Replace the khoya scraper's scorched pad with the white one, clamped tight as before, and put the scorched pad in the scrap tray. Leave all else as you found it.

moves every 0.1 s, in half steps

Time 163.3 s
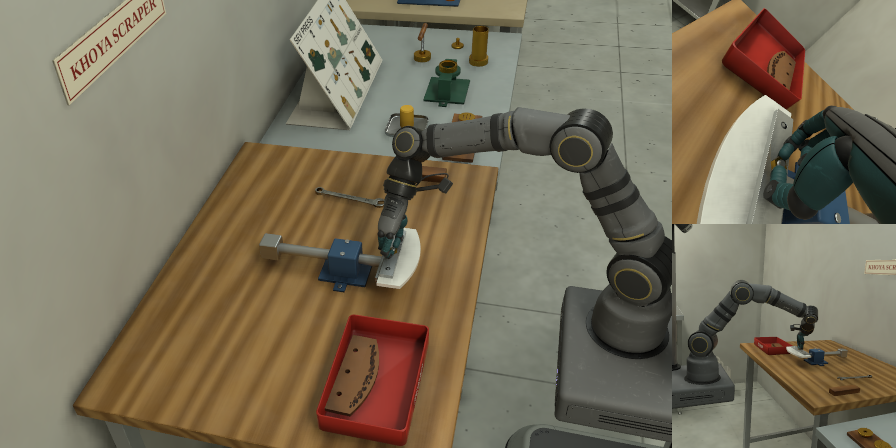C539 R513738521500600500444500417003t513527590i516548592m506537553e592671511

R497504502499542498500
R497504502499542498500
R497504502500534500500
R497504502500524500500
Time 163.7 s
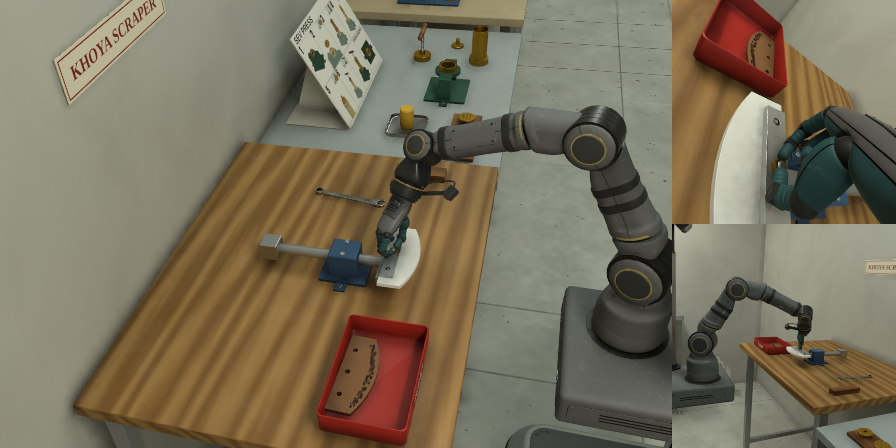C539 R513738520500600500427500432004t511527590i516548592m506537553e596667508

R496504505500518500500
R497500502500498500500
Rt509520489m500501499
hold
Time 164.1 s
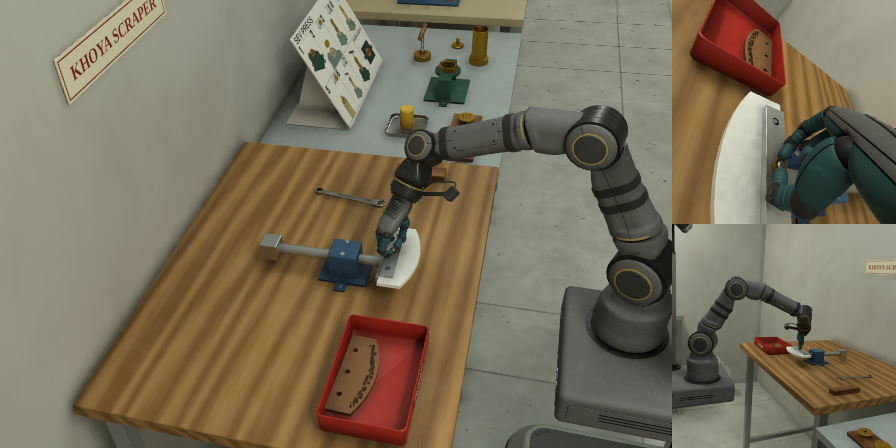C539 R513737520500600500427500432004t511527590i516548592m506538553e597667507

hold
hold
R498500501500500500500
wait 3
R498500501500500500500
hold
hold
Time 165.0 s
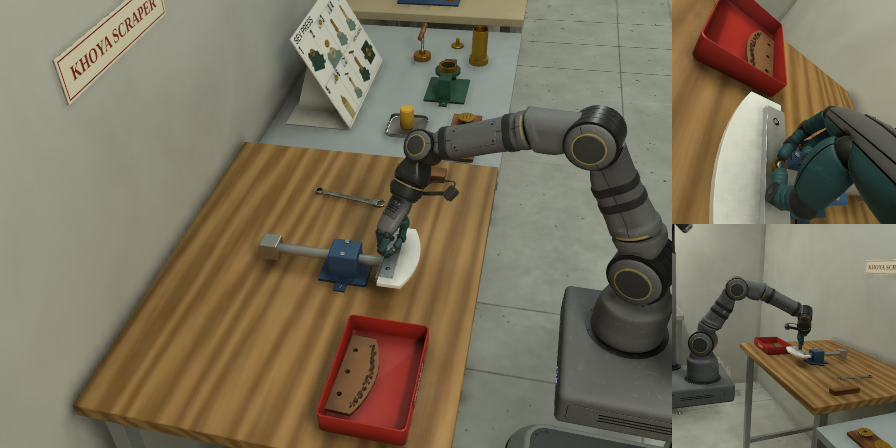C539 R513737520500600500428500431004t512527590i516548592m506538552e596667507

hold
Ri503483487
Rt504510496i501491495
Rt500499500i499500500
Ri500501500
R499494503t500498500i500502500
R503468501500504500500t500497500i500503500
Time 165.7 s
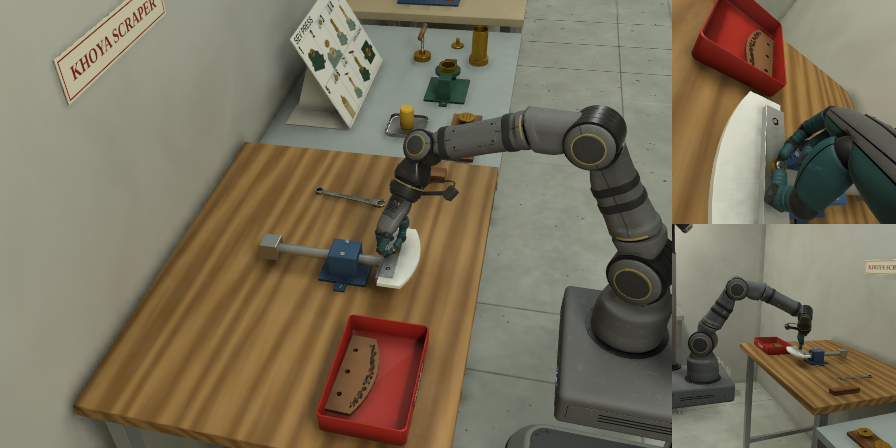C539 R513737521500600500428500431006t512525590i515549592m506538552e596667507

R506436499500508500500t500496500i500504500
R519410496500526500500t500492501i499510499m500499504
R533400493500542500500t500489500i498514499m500498506
R551398489500560500500t499489500i498514499m500498506
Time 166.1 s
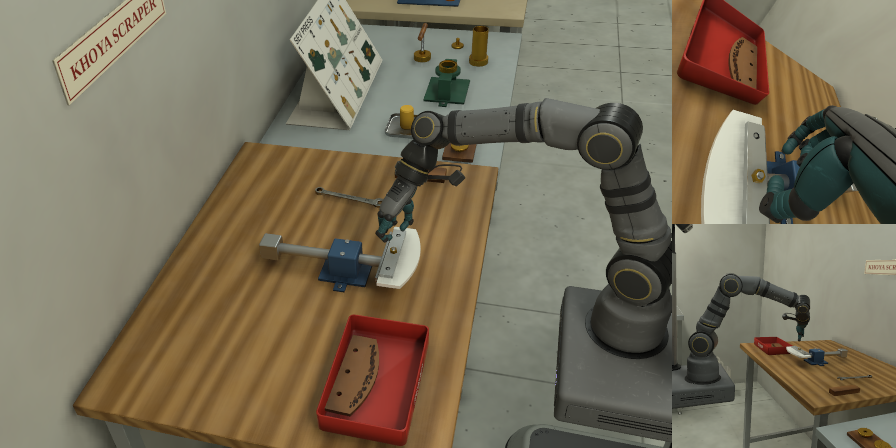C539 R515724520500600500420500440019t511517591i514559592m506537556e603663502

R566400486499568498500t501494500m500500505
R563416485497558499500i499504500m500500504
R553434488498540501500t502500500
R531462494500520500500
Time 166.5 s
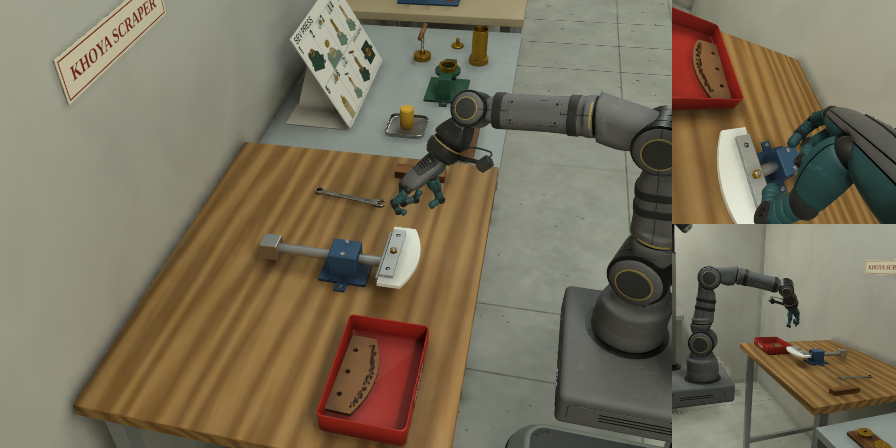C539 R526709517499600500404499471029t512511591i513568591m506536561e619659490

hold
hold
R498500501499500498500
hold
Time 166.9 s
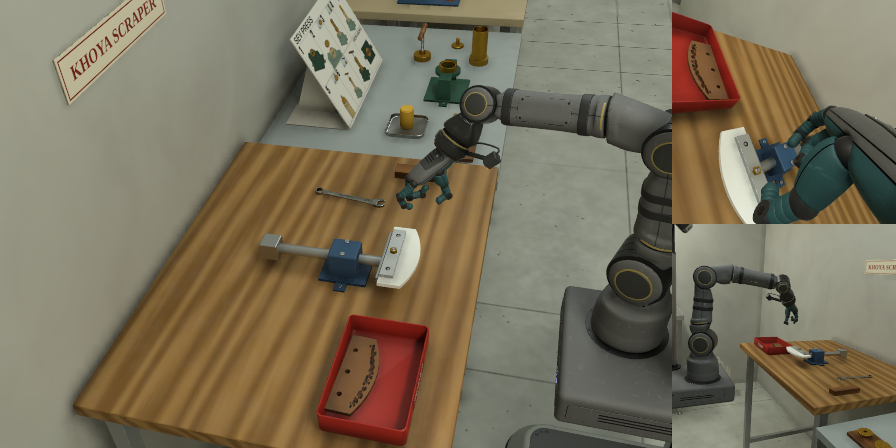C539 R528707517500600500403500475028t513511591i513568592m506536562e621659488

hold
hold
hold
hold
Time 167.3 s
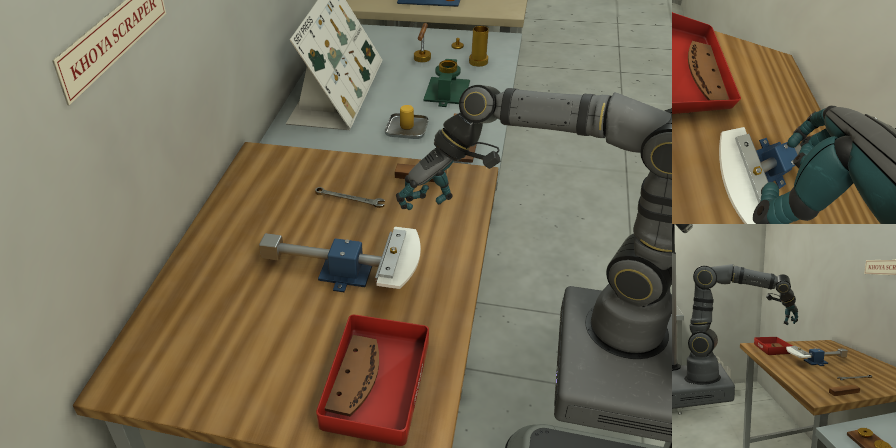C539 R528707517500600500403500475028t513511591i513568592m506536562e621659489

hold
hold
hold
hold
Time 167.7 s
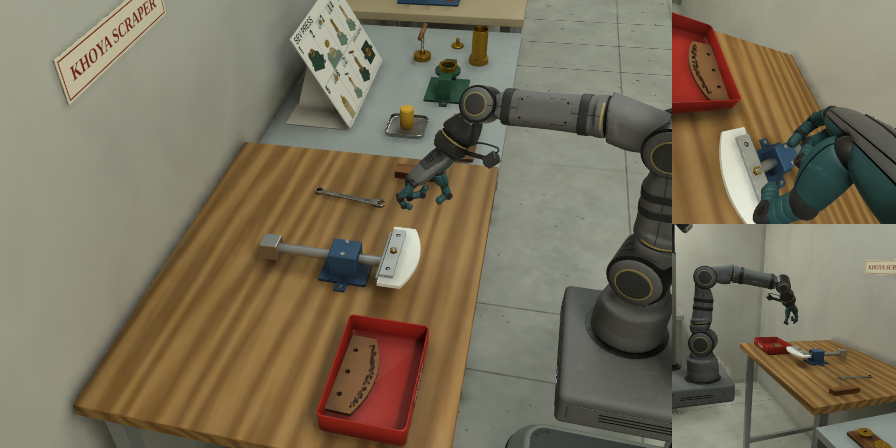C539 R528707517500600500403500475028t513511591i513568592m506536562e621659489

done
